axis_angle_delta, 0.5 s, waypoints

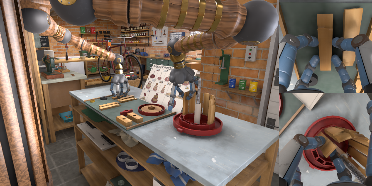R 688 -143 149, 34 -1 -94, -5 -100 -1, 8, tips 0 -14 178, 119 0 176, 0 14 178, -127 0 172. L 670 472 27, 0 0 -100, 67 -74 0, 47, tips 0 33 179, 35 0 179, 0 -34 179, -34 0 179. Base. Camera -117 -721 439, 61 74 -27, 77 -64 -2

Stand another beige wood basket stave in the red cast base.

right position: 0.2 0.0 -0.9; rotation: 0.41 -0.89 0.19 0.1; gripper: 0.0; thumb: 0.0 1.2 -0.6; index: 0.0 0.0 0.0; middle: 0.0 -1.7 -1.0; ring: -0.3 0.0 -0.2
left position: 0.0 0.1 -0.1; rotation: 0.02 0.46 -0.89 0.8; gripper: 2.4; thumb: 0.0 -1.3 -0.7; index: -1.8 0.1 -0.9; middle: -0.1 1.9 -1.0; ring: 1.8 -0.1 -1.0
base: 0.0 0.0 0.0
